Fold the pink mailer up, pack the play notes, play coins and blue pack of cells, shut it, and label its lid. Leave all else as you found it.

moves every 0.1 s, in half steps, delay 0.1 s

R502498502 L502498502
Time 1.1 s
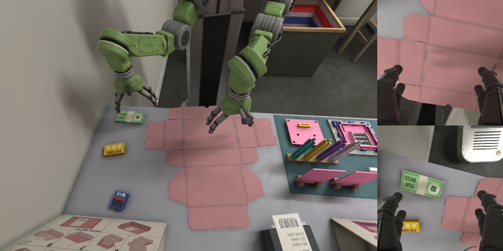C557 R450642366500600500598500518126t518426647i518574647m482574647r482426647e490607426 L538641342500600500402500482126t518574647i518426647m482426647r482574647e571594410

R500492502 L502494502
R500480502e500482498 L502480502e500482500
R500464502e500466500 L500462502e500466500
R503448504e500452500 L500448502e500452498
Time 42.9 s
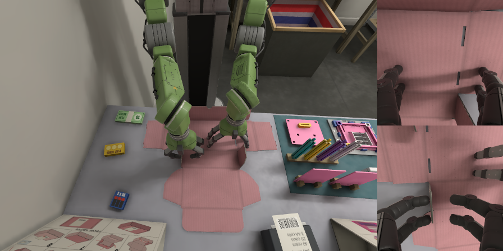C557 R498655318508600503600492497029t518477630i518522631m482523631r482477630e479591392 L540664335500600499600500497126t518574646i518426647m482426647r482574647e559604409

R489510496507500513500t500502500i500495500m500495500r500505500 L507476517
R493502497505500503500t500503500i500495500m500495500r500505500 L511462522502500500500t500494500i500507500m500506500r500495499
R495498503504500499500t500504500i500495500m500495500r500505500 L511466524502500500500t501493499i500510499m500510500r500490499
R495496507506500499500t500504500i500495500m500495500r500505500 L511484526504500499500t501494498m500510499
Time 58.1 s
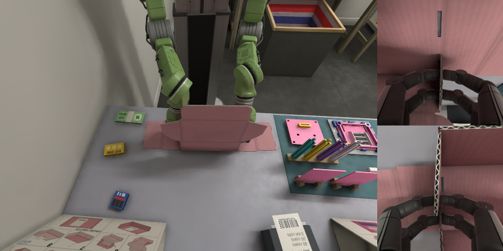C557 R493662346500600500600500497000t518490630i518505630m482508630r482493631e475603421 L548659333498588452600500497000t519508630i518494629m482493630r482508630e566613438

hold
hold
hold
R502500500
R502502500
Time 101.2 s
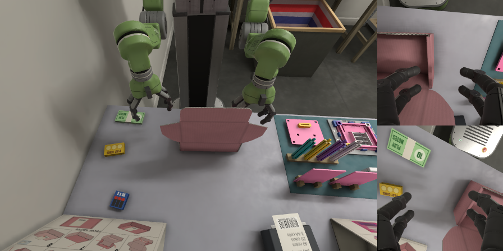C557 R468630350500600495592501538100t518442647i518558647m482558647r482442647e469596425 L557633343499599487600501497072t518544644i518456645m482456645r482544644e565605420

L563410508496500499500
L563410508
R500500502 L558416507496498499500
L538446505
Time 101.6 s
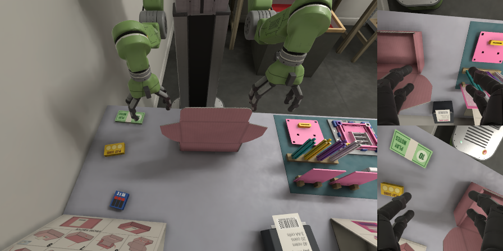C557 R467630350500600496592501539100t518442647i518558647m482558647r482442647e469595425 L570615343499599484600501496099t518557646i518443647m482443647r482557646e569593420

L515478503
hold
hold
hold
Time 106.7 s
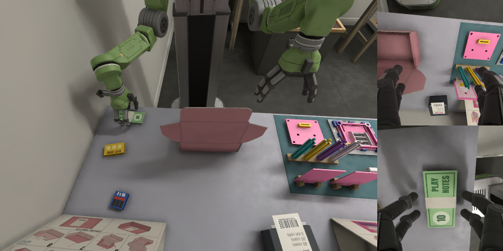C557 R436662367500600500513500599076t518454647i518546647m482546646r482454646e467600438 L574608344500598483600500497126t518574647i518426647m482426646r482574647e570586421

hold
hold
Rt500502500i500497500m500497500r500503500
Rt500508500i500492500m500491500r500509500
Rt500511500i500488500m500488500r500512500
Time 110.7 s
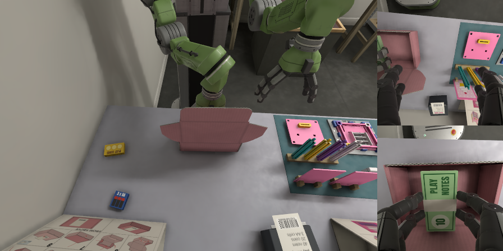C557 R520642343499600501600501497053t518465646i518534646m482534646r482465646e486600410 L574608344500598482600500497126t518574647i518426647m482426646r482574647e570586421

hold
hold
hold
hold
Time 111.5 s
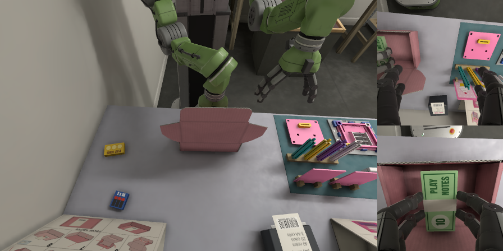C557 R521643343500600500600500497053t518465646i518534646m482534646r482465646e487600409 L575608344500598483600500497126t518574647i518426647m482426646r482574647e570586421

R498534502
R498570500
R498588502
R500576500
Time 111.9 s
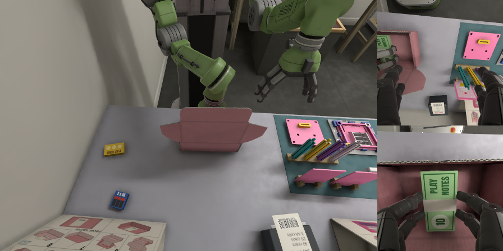C557 R521652343499600500600501497053t518465646i518534646m482534646r482465646e487602410 L574608344500598482600500497126t518574647i518426647m482426646r482574647e570586421

R500558502
R500536502t500508499i500488498m500488498r500513498
R499518504t500503500i500496500m500496500r500504500
Rt500499500i500501500m500501500r500499500
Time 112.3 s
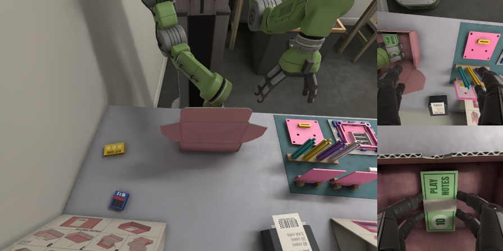C557 R521663343500600500600500497053t518465646i518535646m482534646r482465646e486604411 L574608344500598483600500497126t518574647i518426647m482426646r482574647e570586421

Rt500499500i500501500m500501500r500499500
Rt500498500i500502500m500502500r500498500
Rt500498500i500502500m500502500r500498500
Rt500495500i500505500m500506500r500495500
Rt500494500i500506500m500507500r500494500
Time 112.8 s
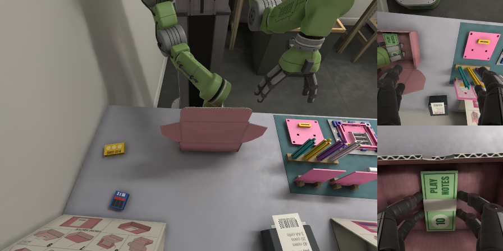C557 R521663343500600500600500497059t518462647i518537647m482537647r482462647e486604412 L574608344500598483600500497126t518574647i518426647m482426646r482574647e570586421

Rm500505500
Ri500503500
hold
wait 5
R498458500t500495500i500506500m500506500r500494500
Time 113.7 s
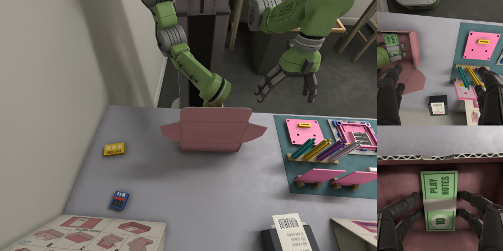C557 R521663343500600500600500497070t518457647i518543647m482543647r482457647e486604412 L574608344500598483600500497126t518574647i518426647m482426646r482574647e570586421

R498416500t500489500i500511500m500511500r500489500
R492396502m500511500r500489500
R481406506i500507500
R453424511t500498500i500503500r500497500
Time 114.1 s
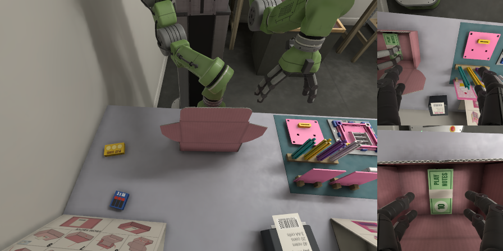C557 R520648343500600499600500497090t518447647i518553647m482553647r482447647e486603411 L574608344499598483600500497126t518574647i518426647m482426646r482574647e570586421

R425444515m500501500
R405462515502498502500
R398474510502496502500
R395486507502494502500
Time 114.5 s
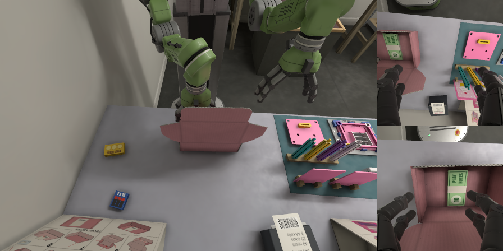C557 R505637345500600499600500498092t518446647i518554647m482555647r482445647e481601414 L574608344499598483600500497126t518574647i518426647m482426646r482574647e570586421

R394494503500492502500
R394496501500492502500
R394496501500492502500
R394496501500492502500
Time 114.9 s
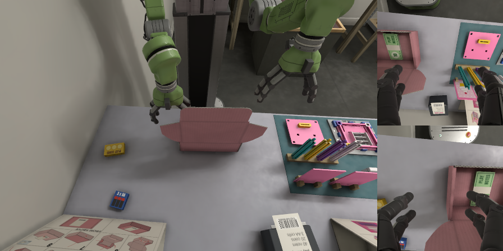C557 R483635346501600500600499503092t518446647i518554647m482555647r482445647e474600417 L574608344499598483600500497126t518574647i518426647m482426646r482574647e570586421

R394498501500490502500
R396500498500492502500
R398504492500492502500
R405514476500494502500
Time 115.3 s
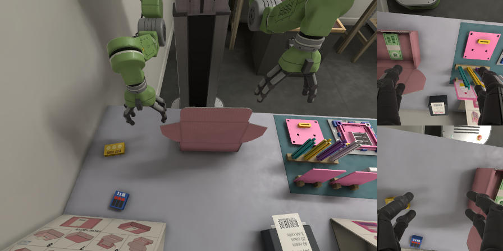C557 R462635345501600500600499509092t518446647i518554647m482555647r482445647e468599418 L574608344500598482600500497126t518574647i518426647m482426646r482574647e570586421

R411524463500494502500
R413528452498496502500
R415530452498496502500
R415530452498496502500
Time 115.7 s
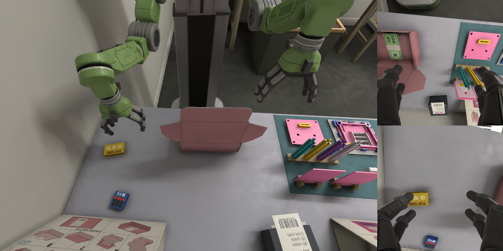C557 R443641337500600501599500513092t518446647i518554647m482555647r482445647e462598410 L574608344500598482600500497126t518574647i518426647m482426646r482574647e570586421

R420532455498496500500
R440536467496496501500
R466544482
R489552494
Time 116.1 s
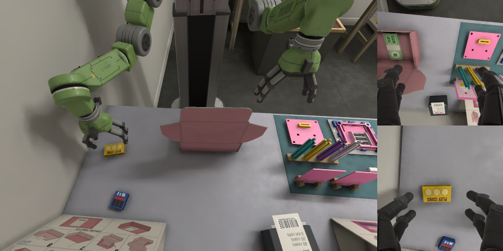C557 R429648329501600501599499516092t518446647i518554647m482555647r482445647e454595401 L574608344500598482600500497126t518574647i518426647m482426646r482574647e570586421

R500552500
R504534501
hold
Re500476498
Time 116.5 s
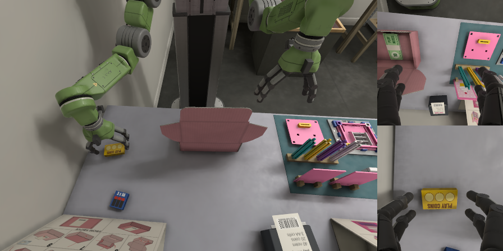C557 R428657328500600500599500516092t518446647i518554647m482555647r482445647e454597401 L574608344500598482600500497126t518574647i518426647m482426646r482574647e570586421

hold
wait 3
R502498502
hold
hold
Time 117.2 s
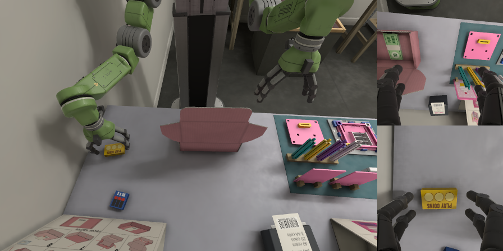C557 R428657328500600500599500516092t518446647i518554647m482555647r482445647e454597401 L574608344500598483600500497126t518574647i518426647m482426646r482574647e570586421

hold
R500512502
R500526500500502500500
R500532500
R500528502
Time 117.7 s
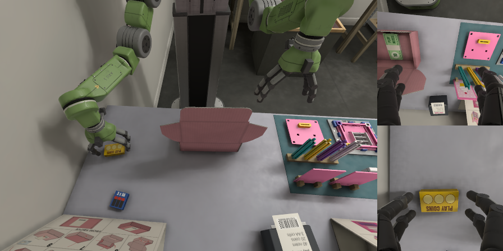C557 R428660328500600500599500516092t518446647i518554647m482555647r482445647e454597401 L574608344500598482600500497126t518574647i518426647m482426646r482574647e570586421

R500516502
hold
R500498502
Rt500503500i500498500m500498500r500502500
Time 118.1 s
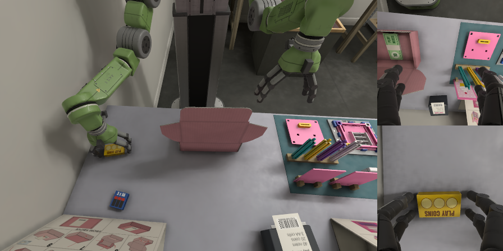C557 R428664328500600500599500515092t518446647i518554647m482555647r482445647e454598401 L574608344500598483600500497126t518574647i518426647m482426646r482574647e570586421

Rt500509500i500492500m500492500r500508500
Rt500512500i500489500m500489500r500511500
Ri500489500m500489500r500511500
Rt500505500i500489500m500488500r500512500
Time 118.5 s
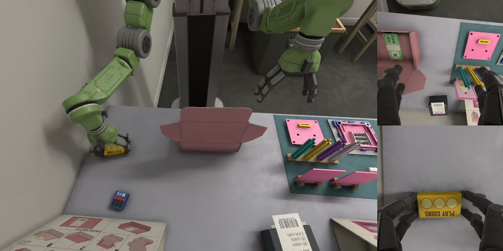C557 R428664328500600500599500515074t518456647i518546647m482546647r482454647e454598401 L574608344500598483600500497126t518574647i518426647m482426646r482574647e570586421

Rt500491500i500501500m500500499r500505500
Rt500497500i500495500m500495500r500505500
Rt500503500i500488499m500488499r500513499
Rt500511500i500481498m500481498r500519498
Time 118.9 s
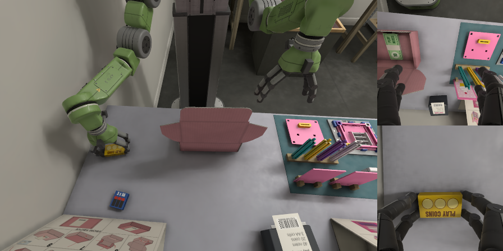C557 R428664328500600500599500515076t518452647i518544647m482544647r482456647e454598401 L574608344500598483600500497126t518574647i518426647m482426646r482574647e570586421

hold
hold
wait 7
R500456502
R505416503
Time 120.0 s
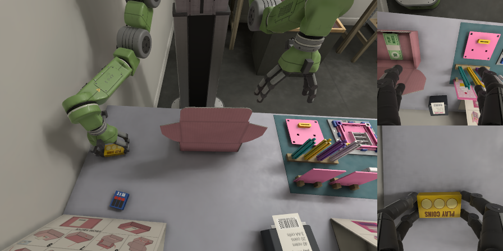C557 R428663328500600500599500515070t518455647i518542647m482542647r482456647e454598401 L574608344500598483600500497126t518574647i518426647m482426646r482574647e570586421

R525408515500502500500
R551428531
R572444543502504500500
R583452549502504500500
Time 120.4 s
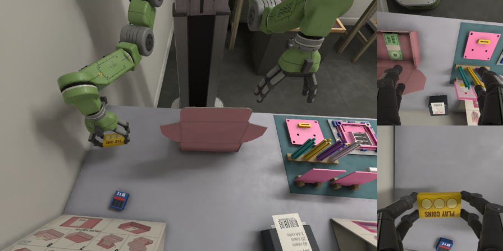C557 R434647332500600499599501514070t518455647i518542647m482542647r482456647e457598404 L574608344500598483600500497126t518574647i518426647m482426646r482574647e570586421

R588458552502504500500
R587458550502504500500
R589462546502504498500
R594468540502506498500
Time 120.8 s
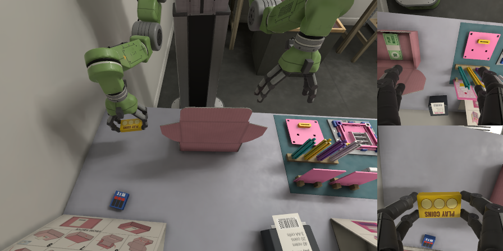C557 R452638341499600499599501511070t518455647i518542647m482542647r482456647e464600413 L574608344500598483600500497126t518574647i518426647m482426646r482574647e570586421

R599482525502506498500
R606494511502508500500
R609502503502508500500
R609502503502508498500
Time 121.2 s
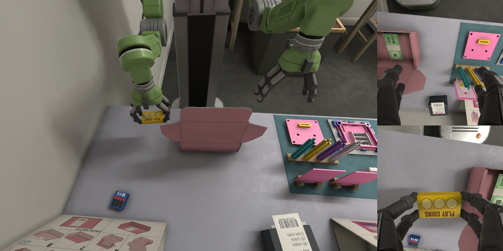C557 R472635346499600499600501506070t518455647i518542647m482542647r482456647e470600418 L574608344500598483600500497126t518574647i518426647m482426646r482574647e570586421

R609502503502508498500
R609500503500508498500
R607500503500508498500
R605502504500508498500
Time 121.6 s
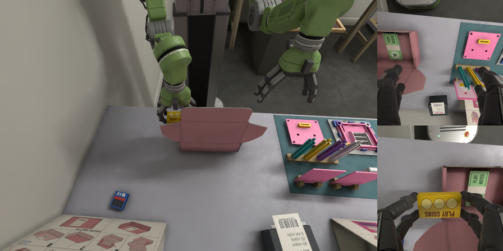C557 R494636346499600500600501500070t518455647i518542647m482542647r482456647e476600416 L574608344500598483600500497126t518574647i518426647m482426646r482574647e570586421

R596512499
R584522493500502498500
R578528491
R571526490
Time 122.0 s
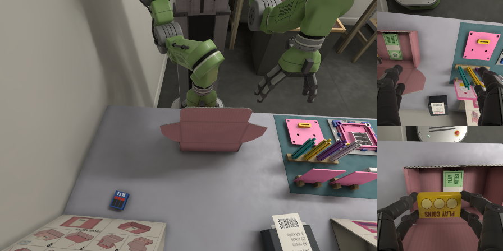C557 R513639345499600500600501497070t518455647i518542647m482542647r482456647e483601412 L574608344500598482600500497126t518574647i518426647m482426646r482574647e570586421

R546516495
hold
hold
hold
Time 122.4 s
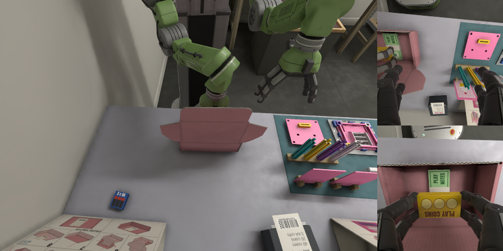C557 R521642344499600500600501497070t518455647i518542647m482542647r482456647e488601409 L575608344500598483600500497126t518574647i518426647m482426646r482574647e570586421

R496498501500500498500
R498500500
R498518498
R497548496
